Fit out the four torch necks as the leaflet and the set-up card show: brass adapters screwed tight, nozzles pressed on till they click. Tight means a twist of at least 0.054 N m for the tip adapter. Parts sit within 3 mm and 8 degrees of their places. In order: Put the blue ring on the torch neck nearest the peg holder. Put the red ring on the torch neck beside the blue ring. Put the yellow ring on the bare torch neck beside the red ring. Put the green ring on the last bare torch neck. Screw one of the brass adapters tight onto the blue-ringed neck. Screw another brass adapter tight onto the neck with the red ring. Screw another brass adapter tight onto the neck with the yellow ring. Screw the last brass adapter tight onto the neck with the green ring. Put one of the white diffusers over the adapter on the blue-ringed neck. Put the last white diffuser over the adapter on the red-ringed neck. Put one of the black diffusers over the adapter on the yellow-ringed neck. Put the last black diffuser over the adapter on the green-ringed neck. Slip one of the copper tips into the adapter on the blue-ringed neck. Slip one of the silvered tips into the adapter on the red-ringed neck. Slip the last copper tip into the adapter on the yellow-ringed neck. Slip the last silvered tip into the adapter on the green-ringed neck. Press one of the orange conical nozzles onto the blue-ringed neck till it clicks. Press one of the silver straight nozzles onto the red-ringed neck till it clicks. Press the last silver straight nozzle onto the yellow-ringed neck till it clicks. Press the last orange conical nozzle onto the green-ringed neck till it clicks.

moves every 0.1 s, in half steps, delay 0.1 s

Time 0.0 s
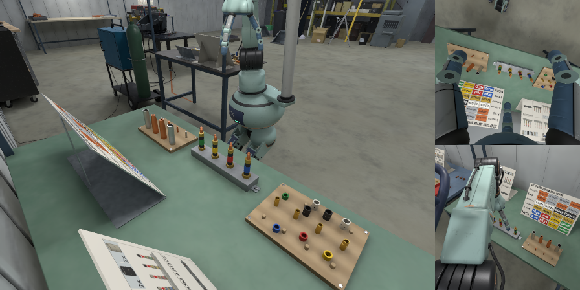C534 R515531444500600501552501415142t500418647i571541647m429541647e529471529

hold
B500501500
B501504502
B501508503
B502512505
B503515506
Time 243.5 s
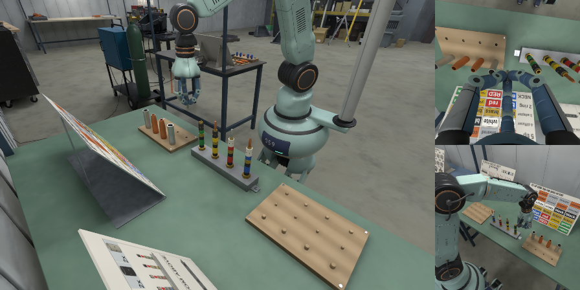C534 R476574430499600501536501407003t500490646i508504646m492504646e551475458

R550510443498512497500
R528522466499508498500
R511526488t500507497i491496495m508495495
R500520497t500506497i492496496m506495496
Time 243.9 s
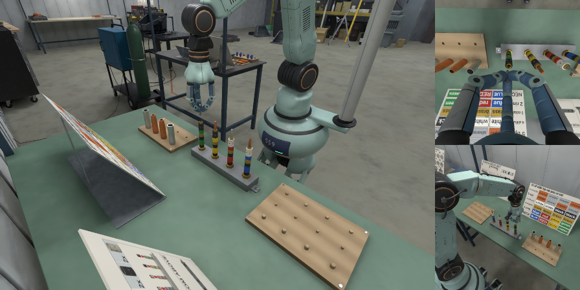C534 R487575418499600500527501404003t500490646i508504646m492504646e555474456

Ri493497496
R500502500
hold
hold
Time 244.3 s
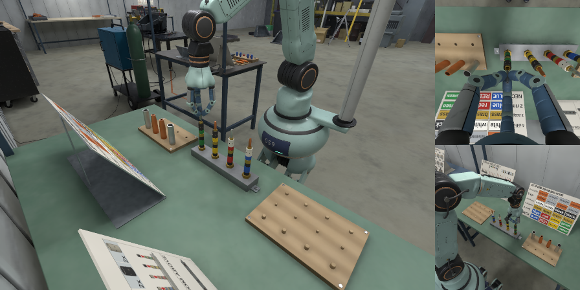C534 R487578417500600500527500404003t500490646i509505646m492504646e554475456

hold
R501502502
R501506502
R501508502
R500508500
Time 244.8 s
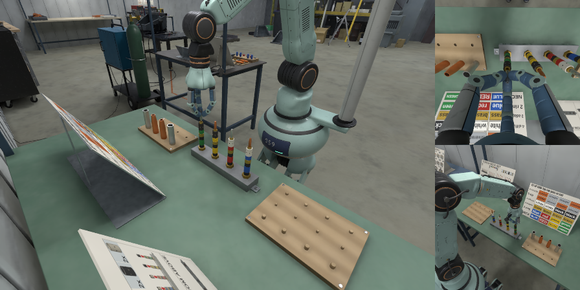C534 R487579418500600500527500404003t500490646i509505646m492504646e554475456

R500510500
R500510500
R500508500
R500508500
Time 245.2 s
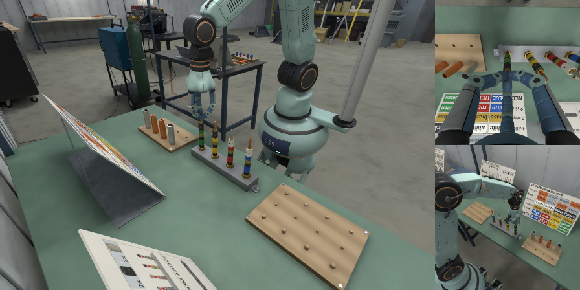C534 R487581418500600500527500404003t500490646i509505646m492504646e553475455

R500510500
R500510500
R500508500
hold
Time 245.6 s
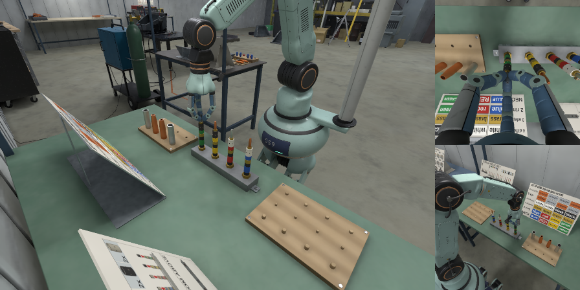C534 R487583418500600500527500404003t500490646i509505646m492504646e552476455

Ri492495496m507495496
Rt500507497i491495495m508495495
Rt500508496i490494494m509494494
Rt500504498i495497497m505497497
Rt500499500i500501500m500500501
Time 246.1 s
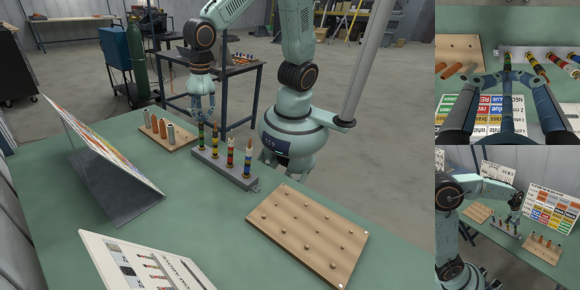C534 R487583418500600500527500404003t500490646i509505646m492504646e552476455

R500500500t500498500i502501500m498501500
Rt500496500i504502500m496502500
Rt500496500i504502500
Rm497502500
Rt500498500m497502500
Ri501501500
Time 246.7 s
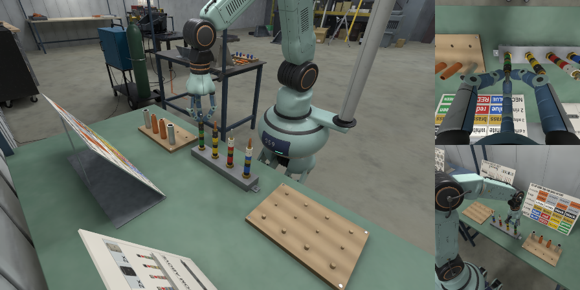C534 R487583418500600500527500404013t500485646i513507646m488506646e552476455

Rt500499500i501501500
hold
hold
R500480500
R498460501t500493500i506503500m494504500
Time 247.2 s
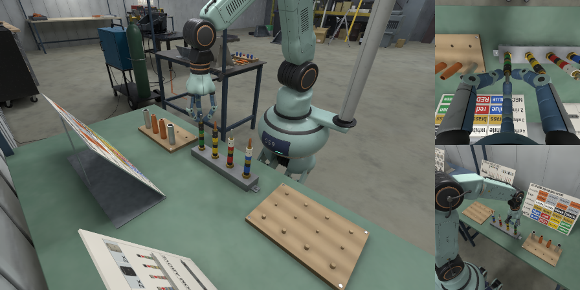C534 R487583418500600500527500404016t500484646i514508646m486508646e552476455

R493450505t500492500i507504500m493504500
R482454510
R456474524
R430496539
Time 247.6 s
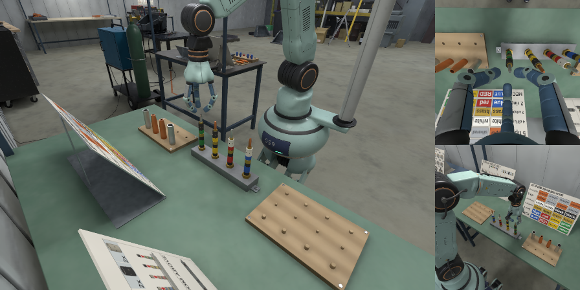C534 R485573419500600500527500404029t500477646i520511646m481511646e555474457

R418514547
R417524548
R418530550
R421536548
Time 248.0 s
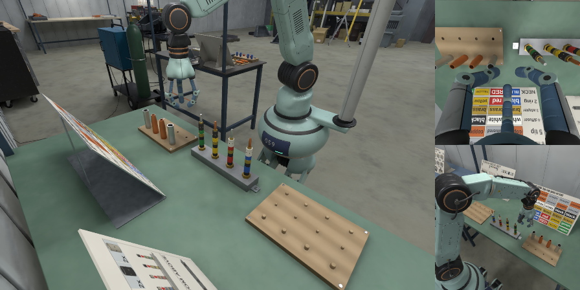C534 R468575428501600500527499404032t500476646i521512646m479512646e543479456

R422544545
R427548542
R441550534501502502500
R458552524
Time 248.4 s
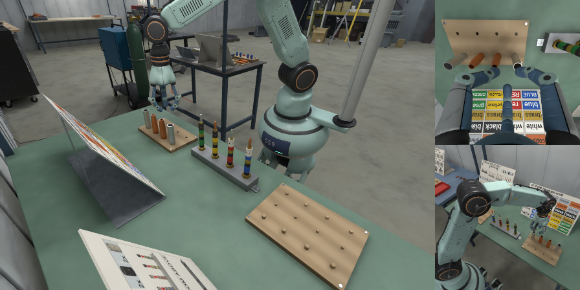C534 R451584438501600500527499404032t500476646i521512646m479512646e529487456

R478542513
R493530505
R500514500
R502506499
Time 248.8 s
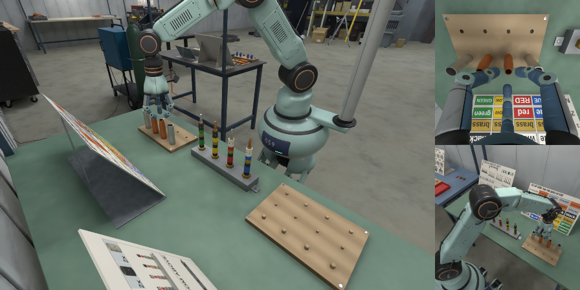C534 R445593442500600500527500404032t500476646i521512646m479512646e522492457

hold
hold
hold
R502514499
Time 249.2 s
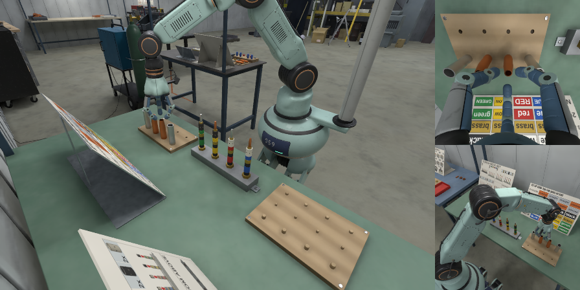C534 R446594442500600500527500404032t500476646i521512646m479512646e522492456

R503530498
R500536497
R500534500
R500534500
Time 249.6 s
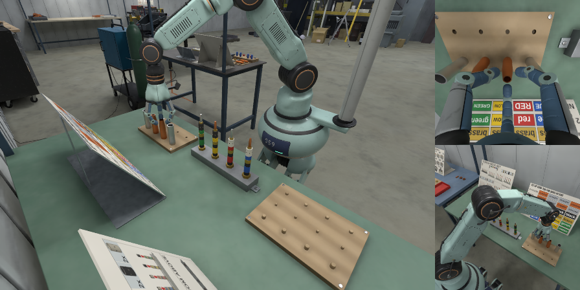C534 R446600441500600500527500404032t500476646i521512646m479512646e520494456

R500532500t500504500i496498500m503498500
R500520500
R501508502t500504500i496498500m503498500
R500502500t500504500i496497500m504498500
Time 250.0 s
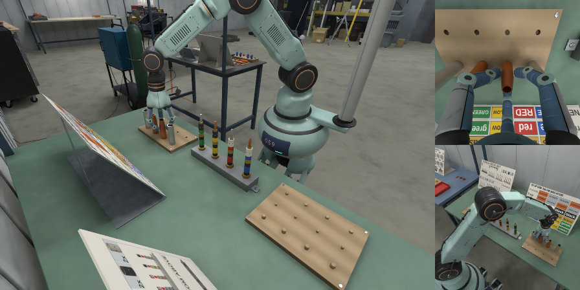C534 R446605441500600500527500404026t500479646i518511647m481510646e518496455

Rt500504500i496497500
Rt500499500i496497500m504498500
Rt500502499i497498498m502499499
Rt500507497i491495495m508495496
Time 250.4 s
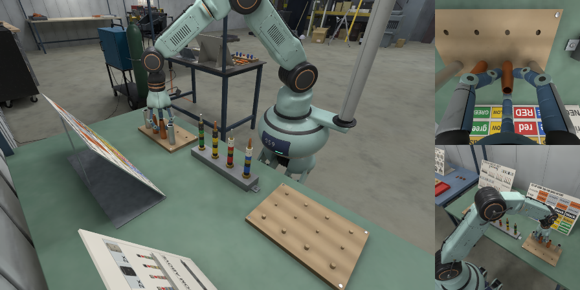C534 R446605441500600500527500404022t500480647i516509647m484509647e518496455

R500500500t500513494i485492491m514493492
R500494500t500514494i484491491m515492491
R500476500
R500458500m514491492
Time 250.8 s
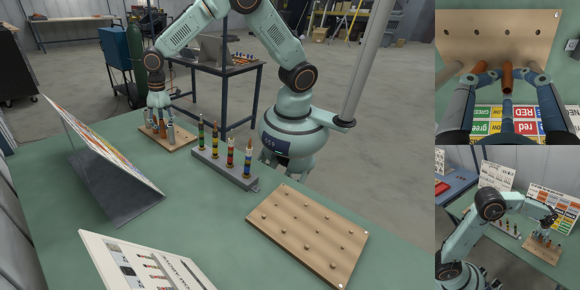C534 R446604441500600500527500404019t500482646i515509646m485509646e518496455

R501440502
R503426498
R515416487
R530410477
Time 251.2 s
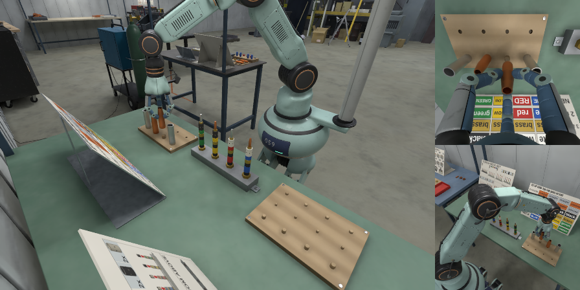C534 R447590441500600500526500404019t500482646i515509646m485509646e523491456

R546418465
R558426454
R567436449
R571446445
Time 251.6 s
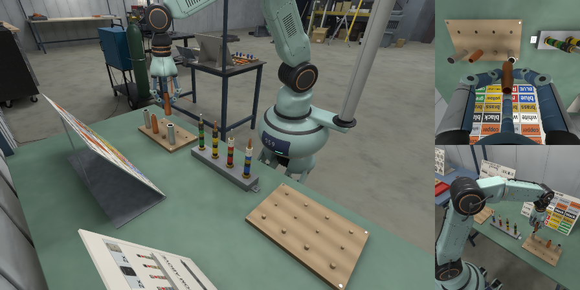C534 R457573433499600500526500404019t500482646i515509646m485509646e535483456

R576452442
R576460442
R577466439
R577470439
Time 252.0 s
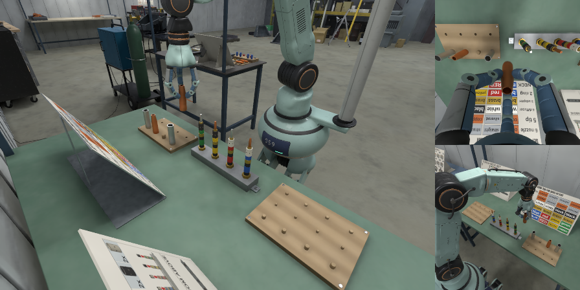C534 R474563420499600501526501404019t500482646i515509646m485509646e549477456

R580472437
R581478438
R583482437
R583486437
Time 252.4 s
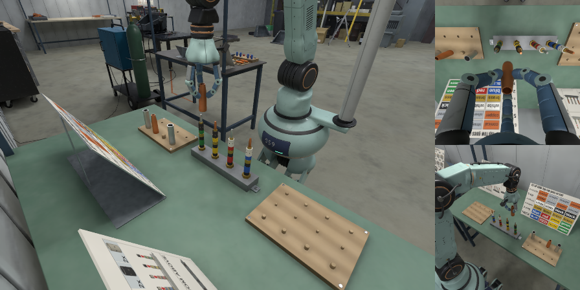C534 R492557406499600501526501404019t500482646i515509646m485509646e558473457

R583490434
R583494434
R582500435
R582508435498498497500
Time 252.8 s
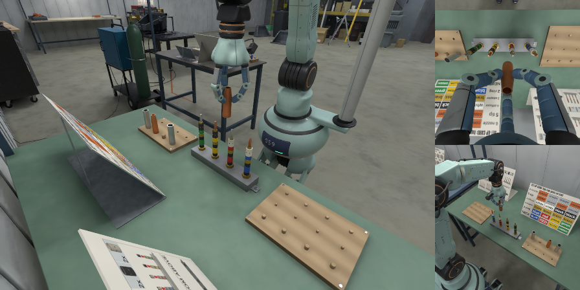C534 R510555392499600501526501404019t500482646i515509646m485509646e564472457

R570522446
R555532457
R532532475
R510528493
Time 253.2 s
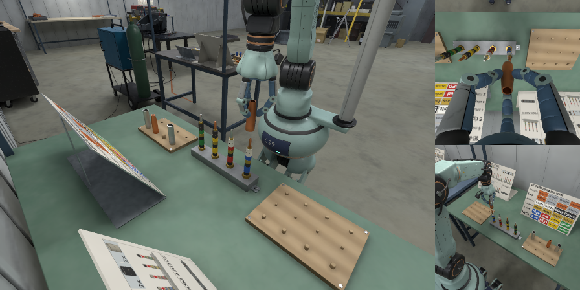C534 R524560381500600501527501404019t500482646i515509646m485509646e564473454

R500518500
hold
hold
hold
hold
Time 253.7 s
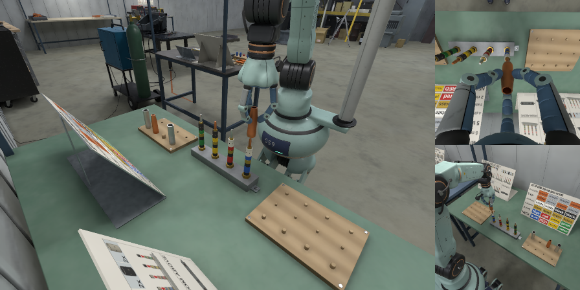C534 R525564381500600500527500404019t500482646i515509646m485509646e564473453

R498502501
R498506501
R498508501
R500510500
R500510500i485491492m513490493
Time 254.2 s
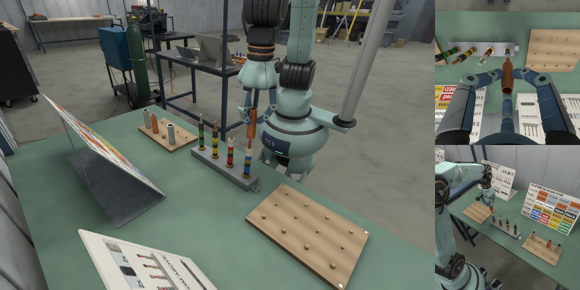C534 R524565381500600500527500404019t500482646i515509646m485509646e564473453

R500508500
R500508500
R500510500
R500510500
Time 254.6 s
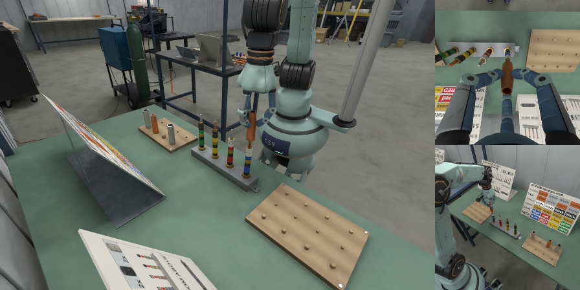C534 R524567381500600500527500404019t500482646i515509646m484508646e563473452

R500510500
R500510500
R500510500i486491492m515491492
R500510500
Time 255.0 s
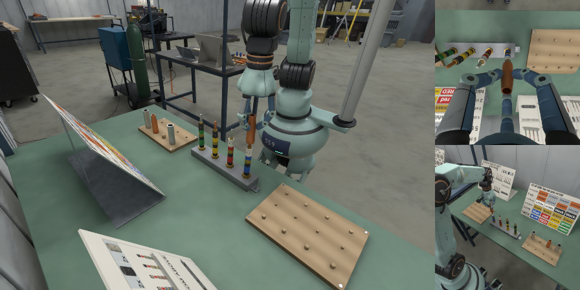C534 R524569381500600500527500404019t500482646i515509646m484508646e563474452

R500510500
R500510500
R500508500
R500508500
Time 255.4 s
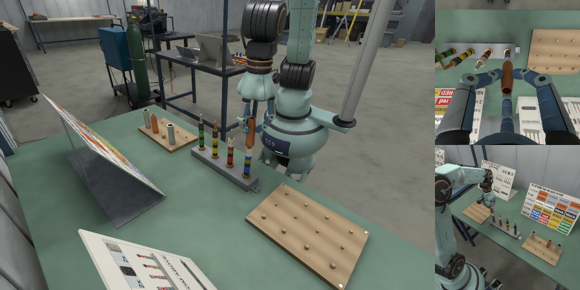C534 R524572381500600500527500404019t500482646i515508646m484508646e562474451

R501510502
R501510502
R500508500
R499510498
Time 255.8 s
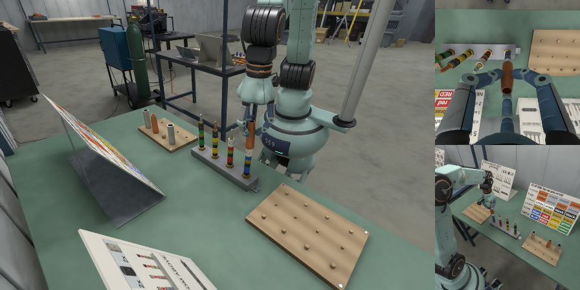C534 R524574382500600500527500404019t500482646i515508646m484508646e562474450

R500510500
R500510500
R500510500
R500510500
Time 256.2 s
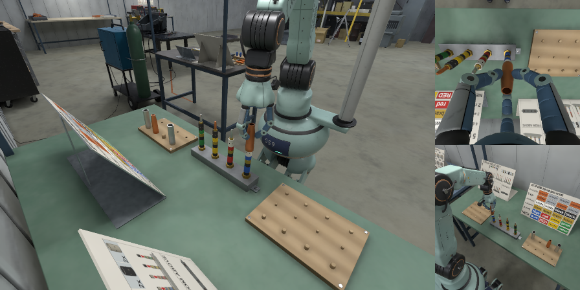C534 R524576381500600500527500404019t500482646i515508646m484508646e562474449

R500510500
R500510500
R500508500
R500508500
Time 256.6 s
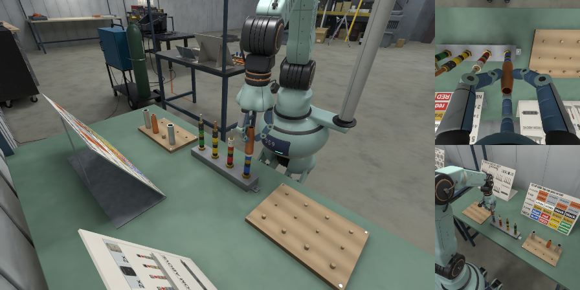C534 R524579381500600500527500404019t500482646i515508646m484508646e561475448

R500510500
R500510500
R500508500
R500508500t500513494i487491493
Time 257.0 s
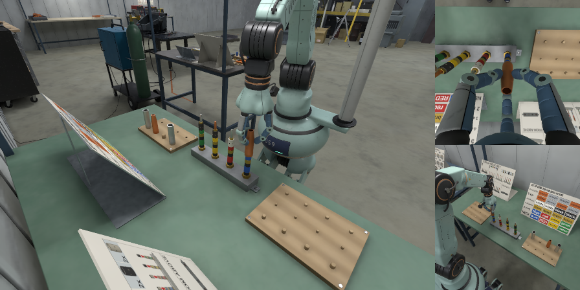C534 R524581381500600500527500404019t500482646i515508646m484508646e561475448

R500510500
R500508500
hold
hold
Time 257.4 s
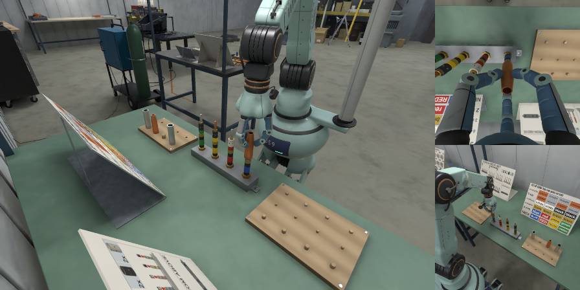C534 R524583381500600500527500404019t500482646i515508646m484508646e560476447

hold
R500502500t500519490i479487486m522487486
Rt500522487i474485482m526485482
R501504502
R501506502m525484482
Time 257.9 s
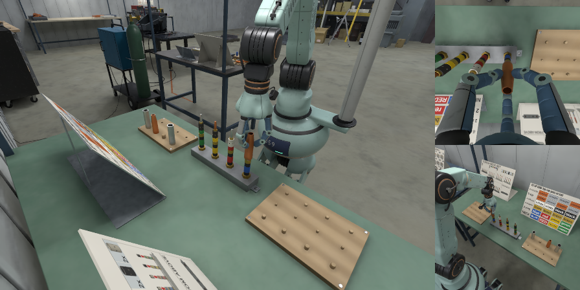C534 R524583381500600500527500404018t500483646i515508646m486509646e560476447

R500508500m524483482
R500508500
R502508499
R502510499i473485481
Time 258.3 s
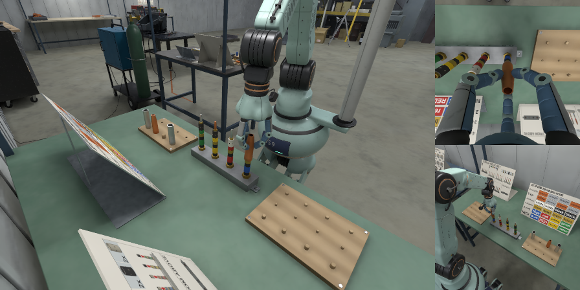C534 R524585381500600500527500404018t500483645i516508646m486509645e560476446

R500512500
R500512500
R500512500
R500514500i472486481m523482482
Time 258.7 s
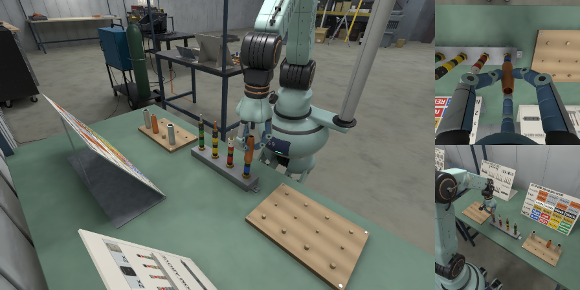C534 R525586381500600500527500404018t500483645i516507646m486509645e559476445

hold
R500512500
hold
R500508500
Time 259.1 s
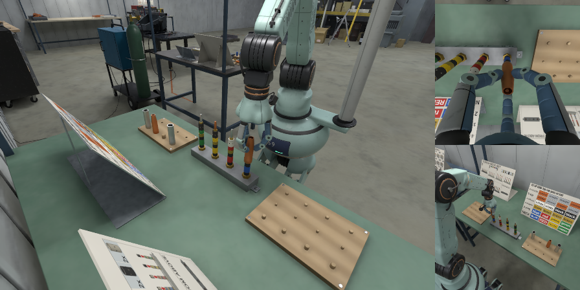C534 R525587381500600500527500404017t500483645i515508646m486508645e559477445

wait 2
R500502500
R500496500
R500496500
hold
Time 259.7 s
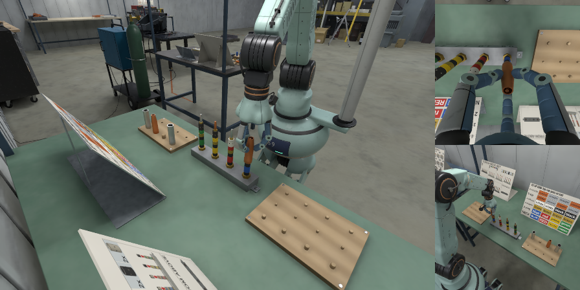C534 R525587381500600500527500404018t500483645i515508646m486508645e559477445

Ri472487482m523482483
hold
Rt500516492i478490487m518486488
Rt500506498i492496497m507495497
Rt500499500i501500500m499500500
Rt500497500i503501500m498501500
R500498500t500496499i503502499m497502499
hold
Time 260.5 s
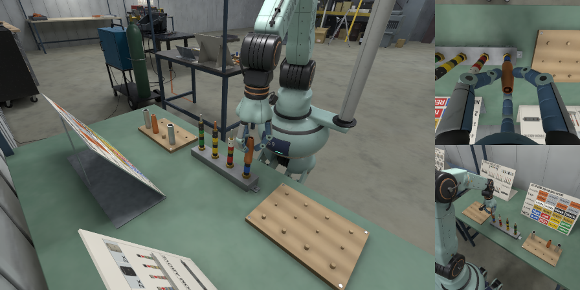C534 R525586381500600500527500404023t500480646i518509647m484510646e559476445

Rt500499500
Rt500499501i502502501m498501501
Rt500498501m497501501
Ri502502501
Rm498501501
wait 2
R500478500t500499500
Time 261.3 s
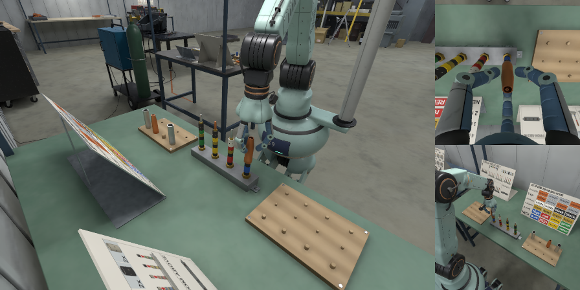C534 R525586381500600500527500404032t500476646i521512647m479512646e559476445

R500452500
R500438503
R491436509
R464442525
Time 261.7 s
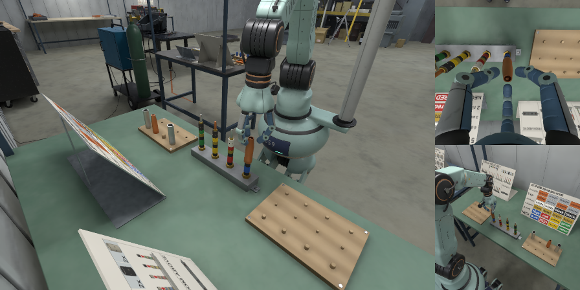C534 R525578381500600500527500404033t500475646i521512647m479512647e561475449

R436458545
R421474558
R414486562
R409494566
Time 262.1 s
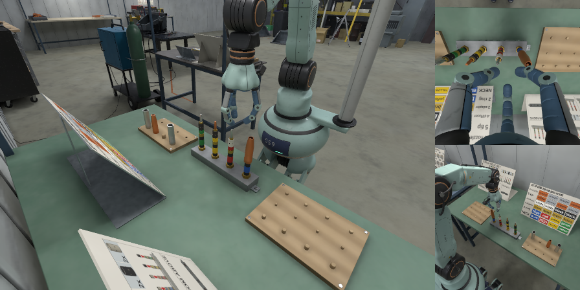C534 R513568390501600500527499404033t500475646i521512647m479512647e562473454

R411502567
R413508564
R411512565502502503500
R411518565
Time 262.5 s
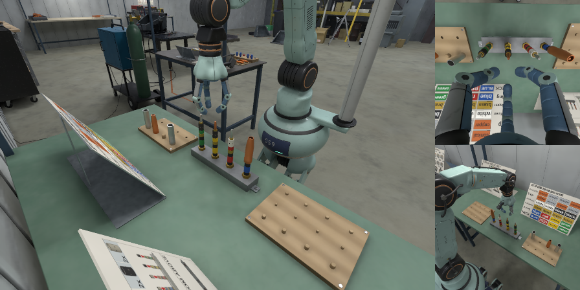C534 R493568404501600499527499404033t500475646i521512647m479512647e557474455

R413524564501500502500
R413530564
R416538561
R422548557
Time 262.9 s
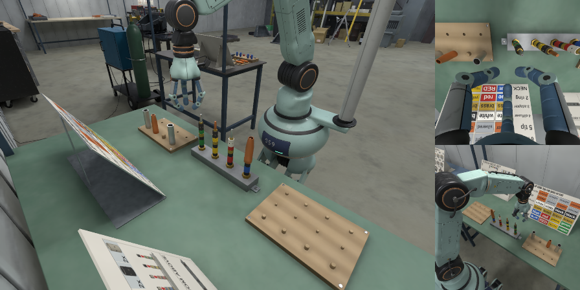C534 R474572419501600499527499404033t500475646i521512647m479512647e546478454

R427560553
R447568539
R467572526
R484558511
